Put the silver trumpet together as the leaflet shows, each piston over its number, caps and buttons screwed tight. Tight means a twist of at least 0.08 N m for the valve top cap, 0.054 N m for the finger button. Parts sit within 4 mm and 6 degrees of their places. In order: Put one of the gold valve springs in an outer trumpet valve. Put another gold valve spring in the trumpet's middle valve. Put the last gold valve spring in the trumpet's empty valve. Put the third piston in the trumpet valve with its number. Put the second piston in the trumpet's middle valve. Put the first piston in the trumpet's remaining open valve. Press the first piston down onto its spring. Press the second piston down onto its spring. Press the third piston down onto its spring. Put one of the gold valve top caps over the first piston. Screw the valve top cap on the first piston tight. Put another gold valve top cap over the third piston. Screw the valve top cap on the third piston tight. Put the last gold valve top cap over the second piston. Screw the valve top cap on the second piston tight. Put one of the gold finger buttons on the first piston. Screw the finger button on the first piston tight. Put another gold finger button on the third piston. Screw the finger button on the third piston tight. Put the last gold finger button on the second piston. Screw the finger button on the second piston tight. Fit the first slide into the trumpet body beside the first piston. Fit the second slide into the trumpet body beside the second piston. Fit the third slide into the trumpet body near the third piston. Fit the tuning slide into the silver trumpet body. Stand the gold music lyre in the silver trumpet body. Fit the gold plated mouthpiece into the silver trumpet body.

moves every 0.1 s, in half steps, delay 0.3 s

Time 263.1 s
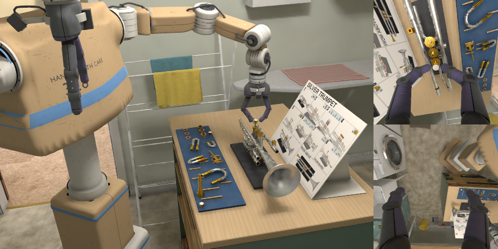C526 R455557400500600500484500599126t500426646i500574647e400493389 L562652557500600499401500487020t500519646i500482647e517562578

hold
L496498498500510498500t500496500i500505500
L496496498500552498500t500496499i500507498
L496496498500592500500t500488495i500519491e506484490
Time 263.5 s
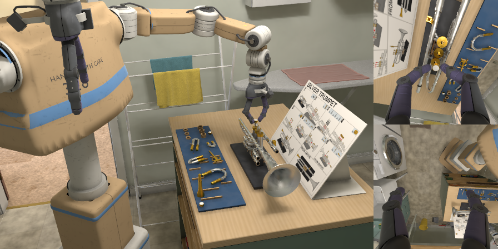C526 R455557400500600500484500599126t500426646i500574647e400493389 L562653557500600500412500453015t500516646i500485647e517564578

L496496500500608500500t500481490i500528484
L496496500500612500500t500484492i500524487
L496496500500612500500t500484493i500523489
L496494500500612500500
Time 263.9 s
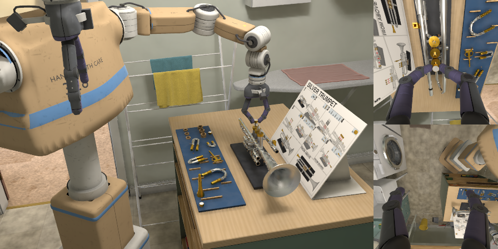C526 R455557400500600500484500599126t500426646i500574647e400493389 L562654557500600500402500518010t500514645i500487646e517562578

L498494500500610500500i500524488
L498496498500612500500i500524488e506480484
L498494498500612500500
L496494498500612500500t500486494i500522490
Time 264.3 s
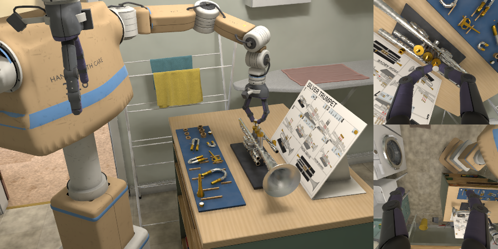C526 R455557400500600500484500599126t500426646i500574647e400493389 L561654557500600500439500579010t500513645i500487646e517560577

L496496498500612500500e502496490
L496494498500612498500i500521490e502502498
L496494498500610498500t500487494
L496496498500612500500i500520491e502500492
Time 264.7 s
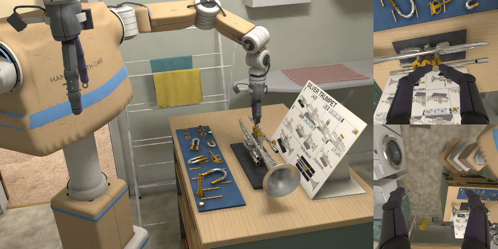C526 R455557400500600500484500599126t500426646i500574647e400493389 L561654557499600500518500598010t500514645i500487646e518556576

L496496498500614500500t500488495i500519492e502504494
L496494498500612500500
L496494498500610500500i500518492e502502494
L496496498500612500500e504508496
